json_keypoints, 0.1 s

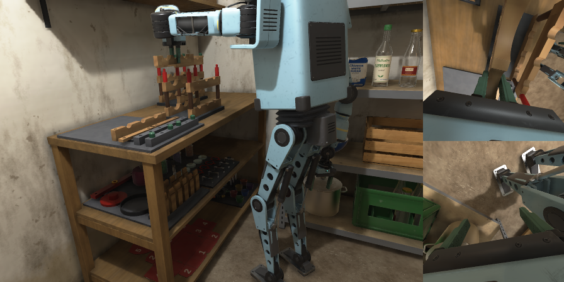R -27 -262 432, 5 13 -99, 31 94 14, 110. L 532 248 1126, 0 0 -100, -91 -42 0, 24. Base. Camera -734 999 1172, 76 -57 -32, -61 -79 -4
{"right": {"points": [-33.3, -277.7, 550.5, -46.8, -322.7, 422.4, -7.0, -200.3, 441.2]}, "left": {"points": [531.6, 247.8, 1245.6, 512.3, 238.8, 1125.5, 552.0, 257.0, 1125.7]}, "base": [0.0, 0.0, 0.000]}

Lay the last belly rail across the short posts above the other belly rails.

{"right": {"points": [-32.9, -277.8, 550.7, -46.1, -322.9, 422.5, -6.4, -200.6, 441.3]}, "left": {"points": [540.9, 220.4, 1246.4, 532.5, 216.1, 1126.3, 551.4, 224.7, 1126.4]}, "base": [0.1, 0.0, 0.000]}
